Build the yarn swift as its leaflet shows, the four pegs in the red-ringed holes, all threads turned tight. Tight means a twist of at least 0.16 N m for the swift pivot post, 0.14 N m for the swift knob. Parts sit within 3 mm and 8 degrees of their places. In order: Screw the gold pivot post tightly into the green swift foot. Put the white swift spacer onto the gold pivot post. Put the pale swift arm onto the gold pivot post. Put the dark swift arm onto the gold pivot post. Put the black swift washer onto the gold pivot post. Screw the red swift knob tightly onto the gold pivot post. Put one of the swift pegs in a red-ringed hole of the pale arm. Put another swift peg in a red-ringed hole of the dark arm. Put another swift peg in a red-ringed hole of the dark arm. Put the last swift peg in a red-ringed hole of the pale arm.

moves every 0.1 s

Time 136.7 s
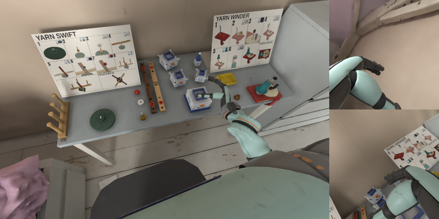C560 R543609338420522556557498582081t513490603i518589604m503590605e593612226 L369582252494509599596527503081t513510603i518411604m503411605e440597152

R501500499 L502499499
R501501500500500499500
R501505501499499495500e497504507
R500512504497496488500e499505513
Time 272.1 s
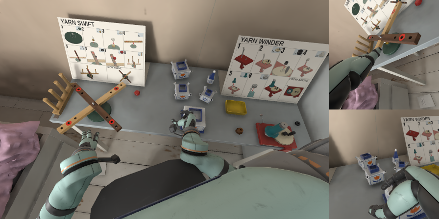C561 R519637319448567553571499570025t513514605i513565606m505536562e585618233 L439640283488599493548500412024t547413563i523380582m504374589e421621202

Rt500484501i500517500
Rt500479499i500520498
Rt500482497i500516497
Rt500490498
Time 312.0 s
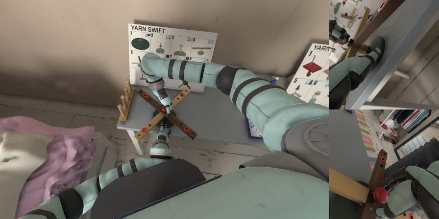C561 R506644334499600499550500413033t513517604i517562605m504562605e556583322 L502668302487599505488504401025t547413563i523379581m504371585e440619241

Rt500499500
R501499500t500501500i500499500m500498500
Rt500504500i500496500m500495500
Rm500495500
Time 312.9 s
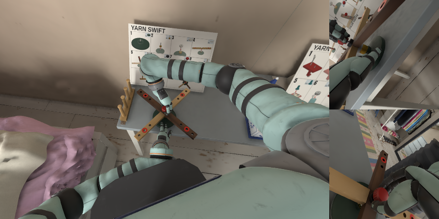C561 R506644334500600499552499414024t513523604i518560605m503559605e556583322 L502668302487599505488504401025t547413563i523379581m504371585e440619241

R502500499501502501500t502518494i499486496m501491497
R501500499500512501500t502518494m501491497
R501499499500524500500
R502499499500538500500
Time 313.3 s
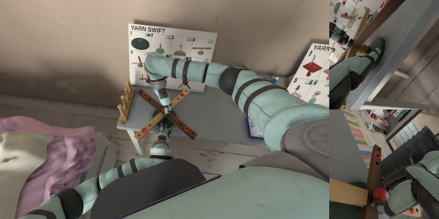C561 R506644334500600500527500404022t513523604i518559605m503558605e559583321 L502668302487599505488504401025t547413563i523379581m504371586e440619241

R502500499500548500500t501518494
R502500499500553500500
R502500499500554501500e534514485
R502500498500553501500
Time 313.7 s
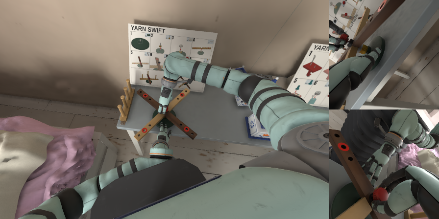C561 R506645333501600500458500409022t513523604i518558605m503557605e574588316 L502668302487599505488504401025t547413563i523379581m503371586e440619241

R501500498500553501500
R501500499500554501500
R501500499500554501500
R501500499500553501500e522511477
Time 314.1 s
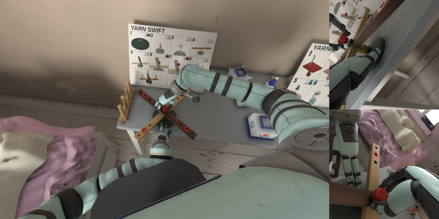C561 R506645333501600500404501470022t513523604i518558605m503557605e591591306 L502668302487599505488504401025t547413563i523379581m503371585e440619241

R500500499500553501500
R500501498500553500500e504523474
R500501499501553500500
R500500500501554500500 Lm503514513
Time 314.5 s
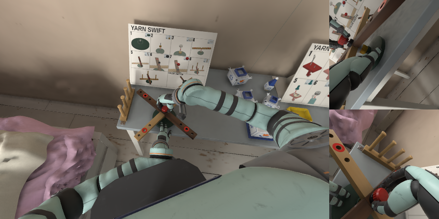C561 R506645333500600499419501558022t513522604i518558605m503557605e596600294 L502668302487599505488504401025t547413563i523379581m503371585e440619241

R500500500501553500500e464544465
R500500500501543500500
R501500500501531499500t501515496i500492499m500495499
R501500500501516499500t500505499i500497500m500498500
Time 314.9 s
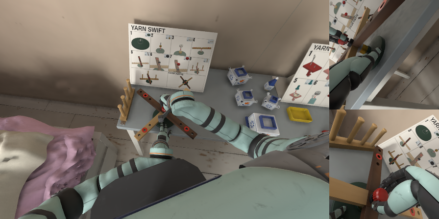C561 R506644333499600499464500593023t512522604i518558605m503557605e584615280 L502668302487599505488504401025t547413563i523379581m504371585e440619242

Rt500499500i500501500m500501500
Rt500499500
Rt500499500i500502500m500502500
Rt500498500i500502500m500503500
Rt500494500i500506500m500506500
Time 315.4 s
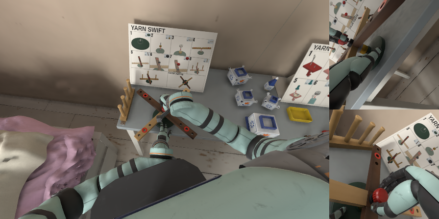C561 R506644333500600500465500594028t512519605i518560605m503560605e582616279 L502668302487599505488504401025t547413563i523379581m504371586e440619241

Rt500494500
Ri499503500
R501500500500499500500
R501500499500489500500
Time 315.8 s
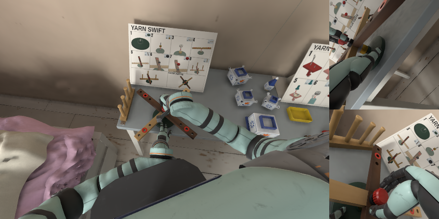C561 R506645333500600500464500593038t512514604i518565605m503565605e582616279 L502668302487599505488504401025t547413563i523379581m504371586e440619241

R502500499500477500500
R502499500500464500500
R502500500499452500500 Lm502515513
R503500500499446500500
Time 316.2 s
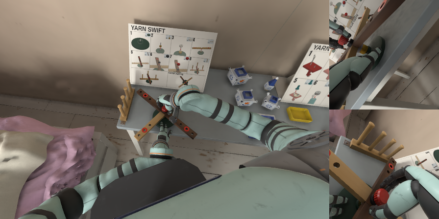C561 R506645333501600500429501570039t512514604i517565605m503565605e594604291 L502668302487599505488504401025t547413563i523379581m504371586e440619242

R503499501499446501500
R503498502499447501500e493469536
R503498502499447501500
R502499501498446501500
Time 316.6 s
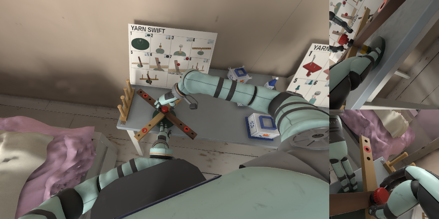C561 R507645333501600501401502485039t512514605i517565605m503565605e594590305 L502668302487599506488504401025t547413563i523379581m503372586e440619241

R501499501498445501500 Lm502514512
R500498501499445501500
R500498501499446500500
R501498500500446500500 Lm503514513
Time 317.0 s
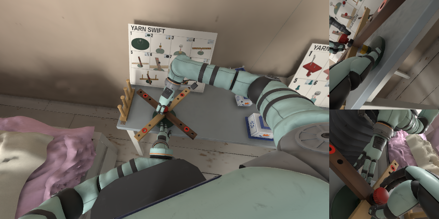C561 R507645333500600500445500417039t512514605i517565605m503565605e578586316 L502668302487599505488504401025t547413563i523379581m503372586e440619241

R501499500500446500500
R500499500500446499500
R500499500500447499500t500503500i500498500m500498500
R500499501500456499500t501504500m500499500
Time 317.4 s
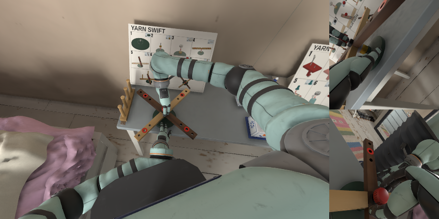C561 R507645334499600500523500403038t512514605i517564605m503564605e561583322 L502668302487599505488504401025t547413563i523379581m504371586e440619241

R501499500500467500500t501511498i500495499m500497499
R501499499500482500500t500502500i500499500m500499500
Rt500498500
R502499500500499499500
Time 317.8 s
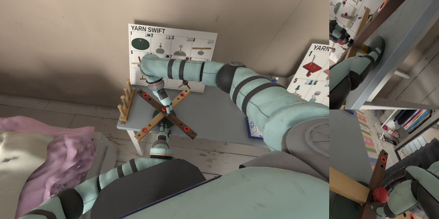C561 R506645334500600500551500414031t513519604i517562605m503562605e556581323 L502668302487599505488504401025t547413563i523379581m504371586e440619241

Rt500501500i500499500m500498500
Rt500504500i500496500m500495500
R501500499m500495500
Rt500504500i500498500m501500500 Lm502514513
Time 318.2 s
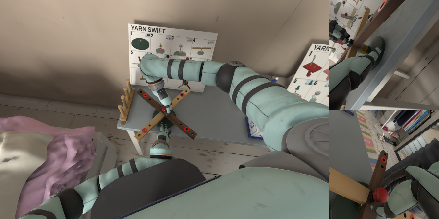C561 R506645334501600500552499415028t513520604i517561605m503560606e555581323 L502668302487599505488504401025t547413563i523379581m504371586e440619241

Rt500503500i500501500m500501499
Rt500501500
Rt500505499i500495499m500496499
Rt501512497i500489498m500493499
R502500499500501501500t501518494i500485496m500491498
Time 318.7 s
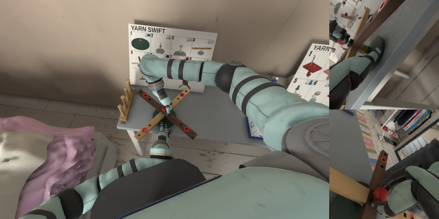C561 R506645334500600500552499414023t513523604i518559605m503559605e555581323 L502668302487599505488504401025t547413563i523379581m504371586e440619241

R502500499500511501500
R502499500500523500500t501518494m501492498
R502499499500536500500t502518494
R502500499500548500500e524511493
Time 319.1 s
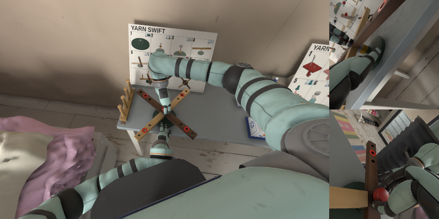C561 R507645334500600500520500402022t512523604i519558605m504558605e561582322 L502668302487599505488504401025t547413563i523379581m504371586e440619241

R502500499500553500500
R502500498500553500500
R501500499500553501500
R501500499500554501500
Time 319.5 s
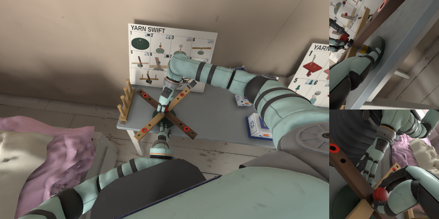C561 R506645333501600500434500425022t513523604i519558605m504558605e579587316 L502668302487599505488504401025t547413563i523379581m503371586e440619241

R501500499501554501500
R501500499501554501500
R501500499500554501500 Lm503514512
R501500499500553501500e516512479
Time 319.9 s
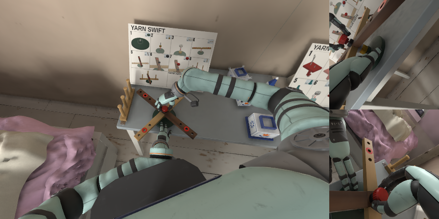C561 R506645333501600500400501499022t513523604i519558605m504558605e595589306 L502668302487599505488504401025t547413563i523379581m504371586e440619241

R500501498500553500500
R499501498501553500500e493534471
R499500499501554501500 Lm503514513
R500500500501553501500t504519494m500494498 Lm503515513
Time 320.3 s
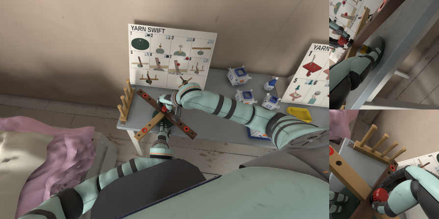C561 R506645333500600499424501565022t512523604i519557605m504558605e595602292 L502668302487599505488504401025t547413563i523379581m504371585e440619241

R500500500501544500500
R500500500501532499500t503516495i499491498m500495498 Lm503514513
R501500500501518499500t501506499i499497500m500498500 Lm503514513
Rt499500500i500501500m500501500
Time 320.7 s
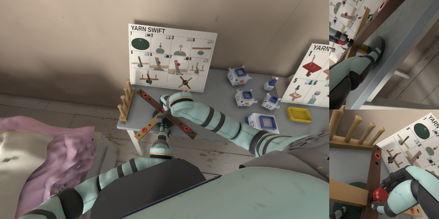C561 R506645333499600500465500594024t513522604i518558605m503558605e584614282 L502668302487599505488504401025t547413563i523379581m504371585e440619242

R501500500t499499500m500501500
R501500500500499499500t499499500i500501500m500502500
Rt500498500i500502500m500503500
Rt500494500i500506500m500505500
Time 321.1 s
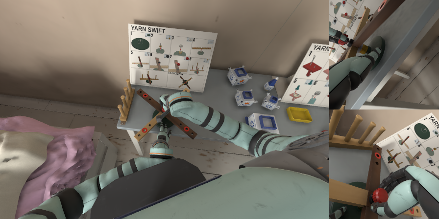C561 R506645333500600500465500594028t512520605i518559605m503560605e584614282 L502668302487599505488504401025t547413563i523379581m504371586e440619242

Rt500493500i500506500
Rt500495500i500503500m500503500
R501500500500499500500t500498500i499501500
R501500500500490500500
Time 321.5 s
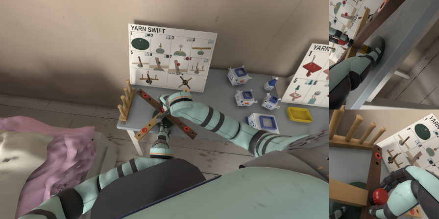C561 R506645333500600500462500592038t512514604i518564605m503565605e584614283 L502668302487599505488504401025t547413563i523379581m504371585e440619242

R502500499500477500500t501500500
R502500499500463500500
R502500500499452501500
R503500500499447501500
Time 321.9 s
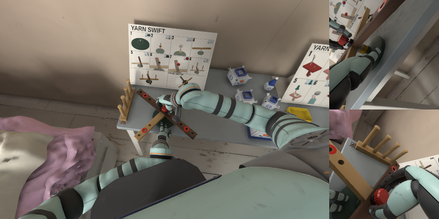C561 R506645333501600500422501562039t513514604i517565605m503565605e595601293 L502668302487599505488504401025t547413563i523379581m504371585e440619242

R504499501499446501500
R504499502499446501500e491469536
R503498502499447501500e479483529
R502498501499446501500
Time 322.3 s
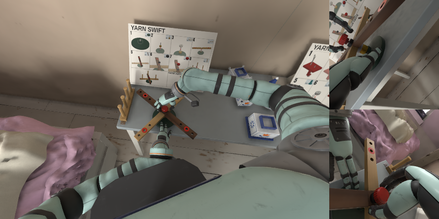C561 R507645333501600501403501475039t513514604i517565605m503565605e595587307 L502668302487599505488504401025t547413563i523379581m504371586e440619241

R501498501499446501500
R500499500499446500500
R500499500499445500500
R501499500499445500500
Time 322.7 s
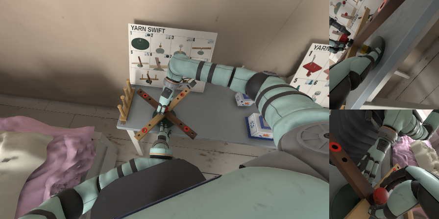C561 R507645334499600500445500417039t513514604i517565605m503565605e579585317 L502668302487599505488504401025t547413563i523379581m504371586e440619241

R501499500500446499500
R501499500500446499500
R500499501500447499500t500502500i500499500m500498500
R500499500500456499500t500503500m500499500
